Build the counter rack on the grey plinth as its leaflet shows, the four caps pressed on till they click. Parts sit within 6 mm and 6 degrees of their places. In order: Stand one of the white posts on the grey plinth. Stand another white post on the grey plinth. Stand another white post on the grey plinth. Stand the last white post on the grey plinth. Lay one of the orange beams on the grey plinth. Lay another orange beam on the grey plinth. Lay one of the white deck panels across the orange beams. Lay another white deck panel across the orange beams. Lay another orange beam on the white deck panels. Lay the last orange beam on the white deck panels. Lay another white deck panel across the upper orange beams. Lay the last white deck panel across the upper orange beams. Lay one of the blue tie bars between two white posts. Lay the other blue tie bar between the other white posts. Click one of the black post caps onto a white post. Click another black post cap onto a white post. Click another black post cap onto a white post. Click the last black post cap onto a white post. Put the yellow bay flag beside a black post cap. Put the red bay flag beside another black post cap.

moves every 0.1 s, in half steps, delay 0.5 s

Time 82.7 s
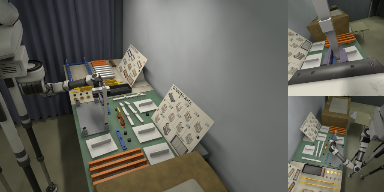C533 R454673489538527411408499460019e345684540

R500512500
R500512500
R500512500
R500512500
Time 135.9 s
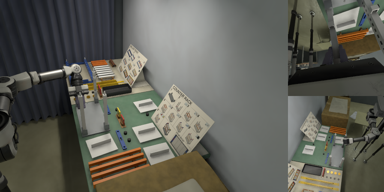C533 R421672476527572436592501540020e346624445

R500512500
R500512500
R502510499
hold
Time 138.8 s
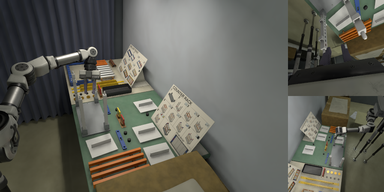C533 R435651481500584447600499498033e370607450

R546562434517536493500
R546562434516534491500
R546562434515534490500
R548560432515536490500
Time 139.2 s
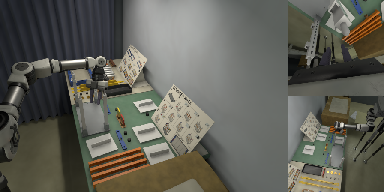C533 R444662468489591459596499473033e371607450

R548560432515536490500
R548560432515536487500
R548560432514536485500
R551560433511536485500
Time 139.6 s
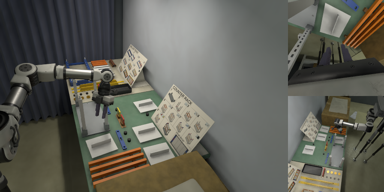C533 R452673456486595471588499453033e373608450

R551560433511534485500
R551560430510534486500
R550558431509536484500
R547564438509532484500
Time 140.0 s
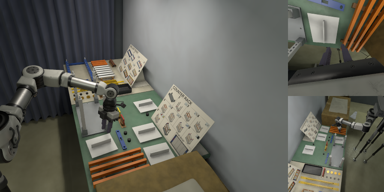C533 R463686441488598487571499430033e381612452

R539566448507526485500
R525558466503516491500
R511542485502508496500
R502522499
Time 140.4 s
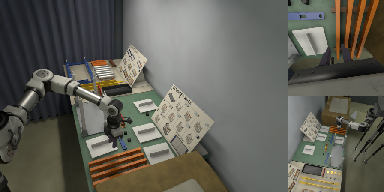C533 R472697429495600495554499416033e389616452

R500508500
hold
hold
hold
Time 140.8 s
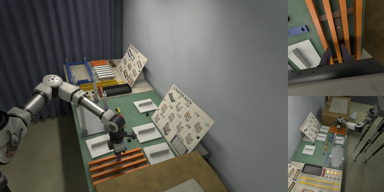C533 R479710420502600499540499408033e398624452

R500522500
R498544501501500502500
R498550501
R500538500
R500520500
hold
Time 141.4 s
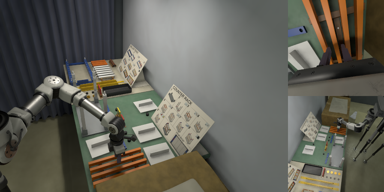C533 R479711420502600500540499408033e399625452

hold
R500500500500500500467
hold
hold
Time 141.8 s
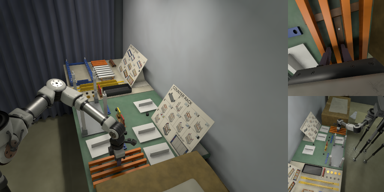C533 R479719421501600500540500408033e400628452

hold
hold
hold
hold
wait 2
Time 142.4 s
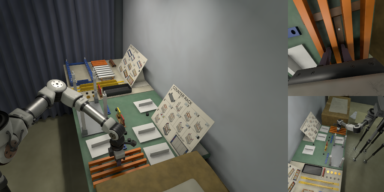C533 R479720420501600500540500408027e401629452

hold
R500464500
R498426504e486466500
R488398521500508500500
R475396537500518500500
R465398551500524500500
R463400555500526500500
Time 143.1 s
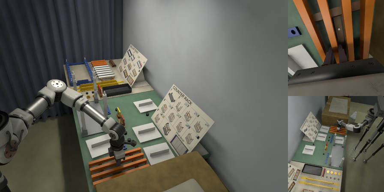C533 R479720420501600500540500408015e400628452

R462402558501526502500
R462402558501528502500
R462402558500528500500
R462402558500526500500
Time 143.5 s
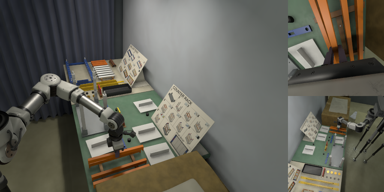C533 R476700425502600500532500405015e391617452

R462402558500526500500
R462402558501526502500
R461402559501528502500
R461404559500528500500
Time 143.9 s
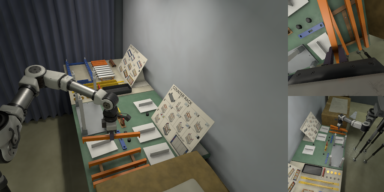C533 R469683435501600501516500401015e381610451

R461404556500526500500
R461404559500526500500
R459408563501530502500
R453422569500534500500
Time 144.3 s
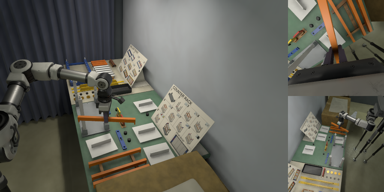C533 R461663446501600500498500400015e370603448

R448454575500536500500
R444490583500538500500
R444530583501538502500
R446556579500538500500
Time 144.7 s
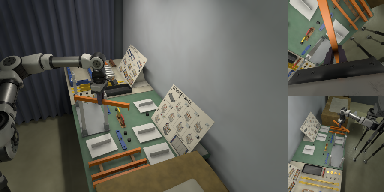C533 R453644458501600500479501402015e364598445

R449574574500538500500
R449578574500536500500
R451580573500536500500
R451580573500536500500
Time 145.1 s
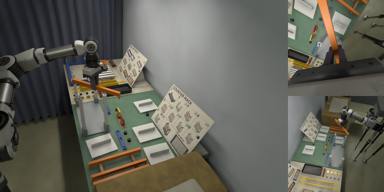C533 R443634473501600500455500411015e360598444

R450580572500534500500
R448580573502534499500
R449580574502536499500
R452580570501534502500
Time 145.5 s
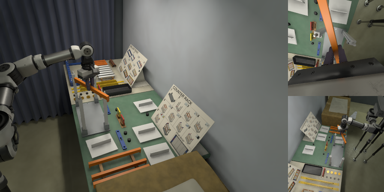C533 R433647488500600499434500425015e355608446

R459580560501530502500
R469580546501522502500
R482564527502514499500
R495546511
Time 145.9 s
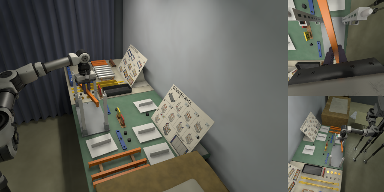C533 R422663503500600499417499444015e353618448

R500524503
hold
hold
hold
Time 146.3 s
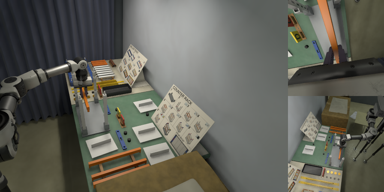C533 R413681516499600499407499463015e354628449

hold
R491500497
R478502493503500500500
R474502491
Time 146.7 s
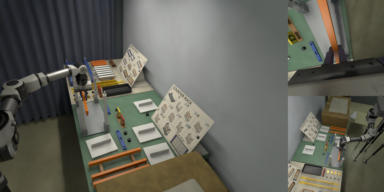C533 R413686517500600499407499464015e354630449

R478500489
R483500490500498500500
R483502490500494500500
R481502491498494501500
R480502492498494501500
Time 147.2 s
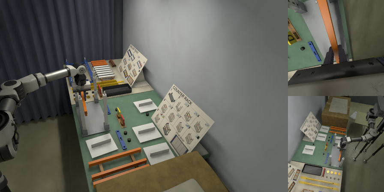C533 R410686516499600501407500464015e350630448

R488500496
hold
hold
hold
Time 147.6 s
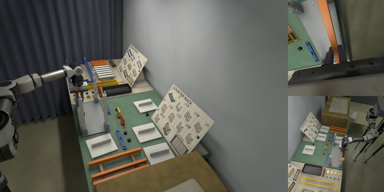C533 R406687514499600501408499462015e347630446

hold
R500502500
R500506500
R497510500
R497510500
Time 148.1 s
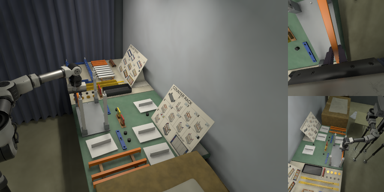C533 R404687514499600500408499460015e345630446

R498512501
R500512500
R500512500
R500512500
R500512500
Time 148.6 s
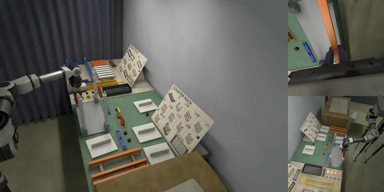C533 R404688514499600500408499460015e345630446

R500512500
R500510500
R500508500
hold
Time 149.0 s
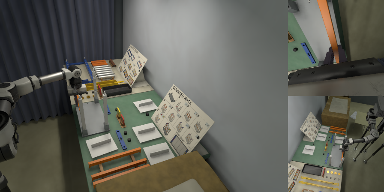C533 R404691514499600500408499460015e345632445

hold
R500500500
hold
hold
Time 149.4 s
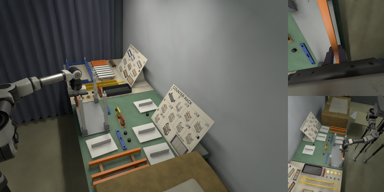C533 R404693514499600500408499460015e345633446

hold
hold
hold
hold
hold
R500500500500500500512
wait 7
R500476500
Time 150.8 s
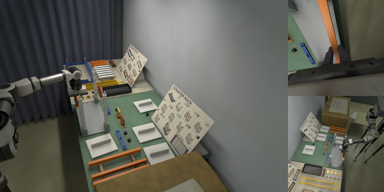C533 R404693514499600500408499460027e345633446

R500452500
R500438500
R499446498
R500466500
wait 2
R500500500
